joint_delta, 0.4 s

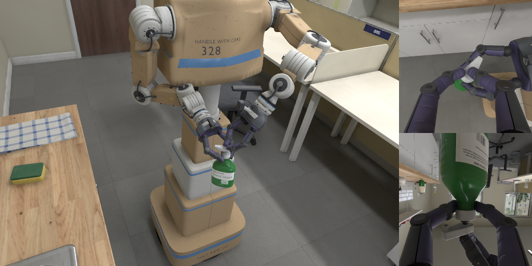R joints -15 3 -39 125 40 -31 -110, 415 -150 153, 94 9 -32, -9 100 0, 18, tips 0 -17 145, 0 17 146. L joints 83 -9 -78 56 -63 6 151, 417 -146 204, -2 -62 -79, -100 4 0, 2, tips 0 11 146, 0 -8 145. Torso joints 656. Camera 960 -550 776, -69 37 -62, 43 90 7

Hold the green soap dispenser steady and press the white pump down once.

R499494498514504499485485t500521489i500468483 L492497491494504493496498t500492497i500508497
